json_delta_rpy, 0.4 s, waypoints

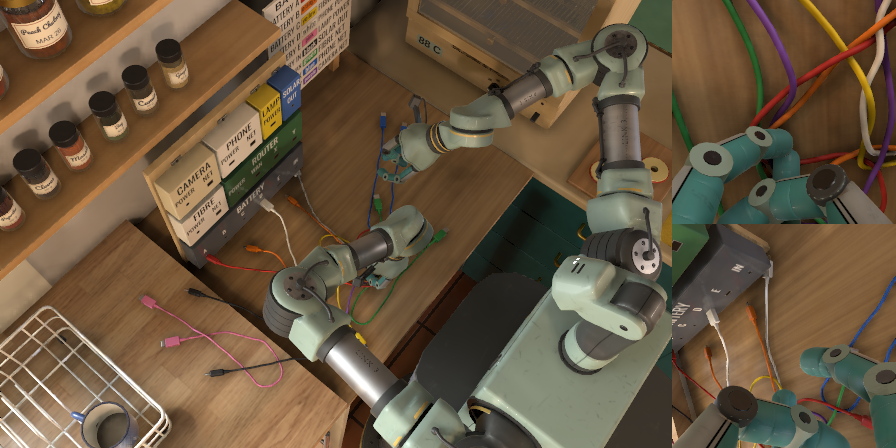R 521 -209 169, 58 27 -77, -69 -33 -64, 31, tips 0 28 103, 18 10 147, -18 11 147. L 412 -55 13, 19 10 -98, 88 42 21, 12, tips 0 -28 102, 7 2 145, -5 -1 145. Base. Camera 148 435 1333, 27 -36 -89, -77 -64 2

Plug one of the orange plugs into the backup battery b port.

{"right": {"position": {"x": -0.2, "y": -0.3, "z": 0.0}, "thumb": {"thumb_x": 0.0, "thumb_y": -0.1, "thumb_z": -0.7}, "index": {"index_x": -0.4, "index_y": -0.3, "index_z": -0.1}, "middle": {"middle_x": 0.8, "middle_y": 0.7, "middle_z": -0.2}}, "left": {"position": {"x": -1.0, "y": -1.1, "z": -0.2}, "rotation": {"roll": -0.1, "pitch": 0.1, "yaw": 0.1}, "grip": 0.07, "thumb": {"thumb_x": 0.0, "thumb_y": 1.1, "thumb_z": -2.3}, "index": {"index_x": -2.5, "index_y": -5.7, "index_z": 0.2}, "middle": {"middle_x": 0.4, "middle_y": -2.2, "middle_z": 0.5}}, "base": {"forward": 0.1, "left": -0.1, "turn_left": 0.0}}
